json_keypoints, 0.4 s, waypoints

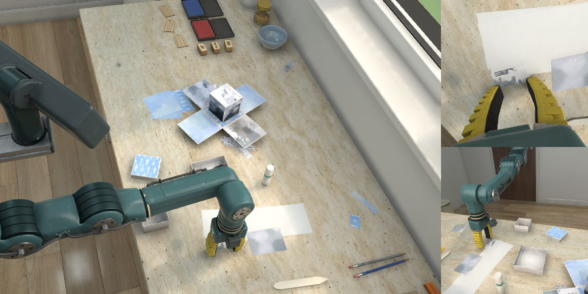R 575 -10 12, -1 0 -100, 100 -2 -1, 49. Camera 272 -518 1168, 27 56 -78, 95 -30 11
{"arm": {"points": [576.3, -10.1, 132.0, 541.0, -9.5, 12.3, 609.9, -11.1, 11.8]}}

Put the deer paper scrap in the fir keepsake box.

{"arm": {"points": [575.4, -10.7, 128.1, 541.4, -9.8, 8.0, 609.6, -10.8, 8.1]}}
